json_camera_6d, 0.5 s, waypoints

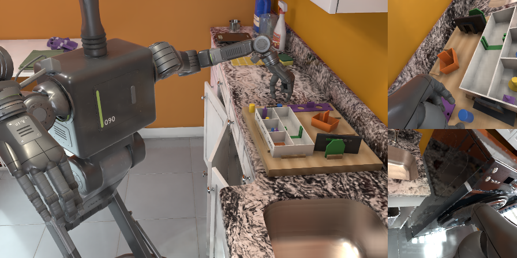R -224 104 600, 0 86 52, 76 33 -56, 96, tips 15 -12 123, 21 106 124, 4 106 125, -13 107 122, -28 104 102. L 341 -124 1470, 0 86 52, -84 -28 47, 22, tips 15 -21 124, 15 -72 126, 6 -44 75, -10 -40 66, -21 -39 60. Base. Camera 1663, 0 -86 -52
{"right": {"position": [-0.224, 0.104, 0.600], "rotation": [0.647, -0.396, 0.651, 0.762, 0.332, -0.555], "gripper": 0.096, "thumb": [0.015, -0.012, 0.123], "index": [0.021, 0.106, 0.124], "middle": [0.004, 0.106, 0.125], "ring": [-0.013, 0.107, 0.122], "little": [-0.028, 0.104, 0.102]}, "left": {"position": [0.341, -0.124, 1.470], "rotation": [-0.550, 0.431, -0.716, -0.835, -0.285, 0.471], "gripper": 0.022, "thumb": [0.015, -0.021, 0.124], "index": [0.015, -0.072, 0.126], "middle": [0.006, -0.044, 0.075], "ring": [-0.010, -0.040, 0.066], "little": [-0.021, -0.039, 0.060]}, "base": [0.000, 0.000, 0.000]}

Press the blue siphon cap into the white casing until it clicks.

{"right": {"position": [-0.225, 0.103, 0.600], "rotation": [0.647, -0.397, 0.651, 0.762, 0.332, -0.556], "gripper": 0.096, "thumb": [0.015, -0.012, 0.123], "index": [0.021, 0.106, 0.124], "middle": [0.004, 0.106, 0.125], "ring": [-0.013, 0.107, 0.122], "little": [-0.028, 0.104, 0.102]}, "left": {"position": [0.341, -0.120, 1.472], "rotation": [-0.543, 0.438, -0.716, -0.840, -0.275, 0.468], "gripper": 0.021, "thumb": [0.015, -0.021, 0.124], "index": [0.014, -0.072, 0.125], "middle": [0.006, -0.044, 0.074], "ring": [-0.010, -0.041, 0.066], "little": [-0.021, -0.039, 0.060]}, "base": [0.000, 0.000, 0.000]}
